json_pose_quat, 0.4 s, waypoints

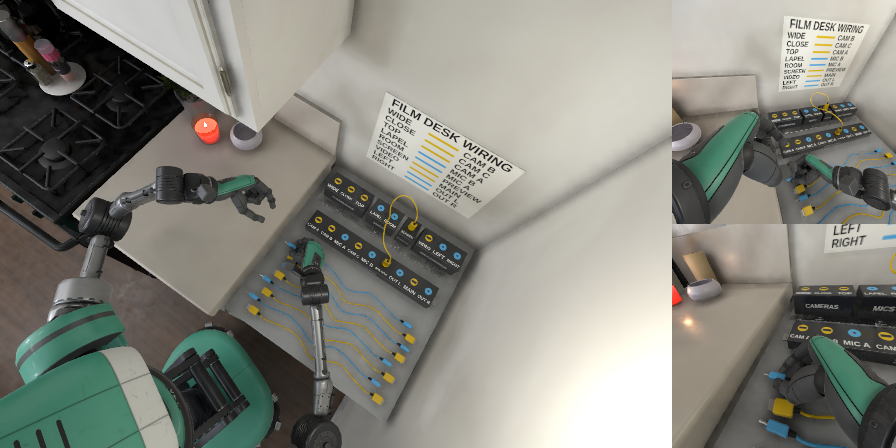R 597 147 18, -20 65 -73, 95 30 0, 0, tips 17 37 124, 16 58 125, 7 44 68, -10 40 60, -21 40 54. L 559 199 262, 19 -63 -75, -95 -30 1, 15, tips 15 -26 124, 15 -68 125, 6 -43 74, -10 -40 66, -22 -39 60. Base. Camera 436 -116 1028, 29 23 -93, 77 -63 8
{"right": {"position": [0.597, 0.147, 0.018], "rotation": [0.294, -0.551, -0.750, -0.216], "gripper": 0.000, "thumb": [0.017, 0.037, 0.124], "index": [0.016, 0.058, 0.125], "middle": [0.007, 0.044, 0.068], "ring": [-0.010, 0.040, 0.060], "little": [-0.021, 0.040, 0.054]}, "left": {"position": [0.559, 0.199, 0.262], "rotation": [0.212, 0.755, -0.553, 0.281], "gripper": 0.015, "thumb": [0.015, -0.026, 0.124], "index": [0.015, -0.068, 0.125], "middle": [0.006, -0.043, 0.074], "ring": [-0.010, -0.040, 0.066], "little": [-0.022, -0.039, 0.060]}, "base": [0.000, 0.000, 0.000]}

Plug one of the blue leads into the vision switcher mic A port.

{"right": {"position": [0.596, 0.147, 0.035], "rotation": [0.294, -0.551, -0.751, -0.217], "thumb": [0.016, 0.049, 0.120], "index": [0.018, 0.044, 0.120], "middle": [0.007, 0.044, 0.063], "ring": [-0.009, 0.041, 0.057], "little": [-0.021, 0.040, 0.052]}, "left": {"position": [0.558, 0.199, 0.262], "gripper": 0.016, "thumb": [0.015, -0.025, 0.125], "index": [0.014, -0.069, 0.125], "middle": [0.006, -0.044, 0.075], "ring": [-0.010, -0.040, 0.065], "little": [-0.021, -0.039, 0.059]}}
